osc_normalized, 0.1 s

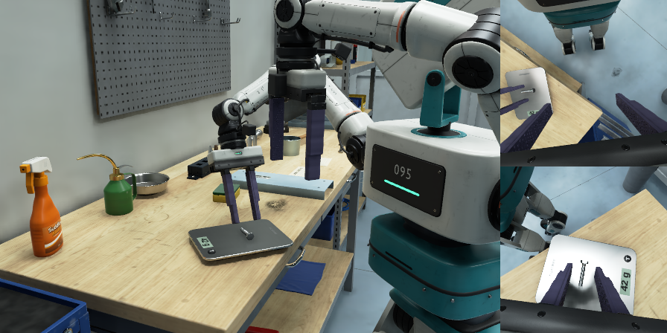R 370 -269 967, -2 42 -91, 100 4 0, 44. L 371 -31 1162, 0 0 -100, 0 100 0, 128. Camera 735 663 1372, -36 -89 -27, -93 37 0

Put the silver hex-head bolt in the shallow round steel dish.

[0.000, 0.001, -0.048, 0.000, 0.000, 0.000, 0.31, 0.000, 0.000, 0.000, 0.000, 0.000, 0.000, -1.00]
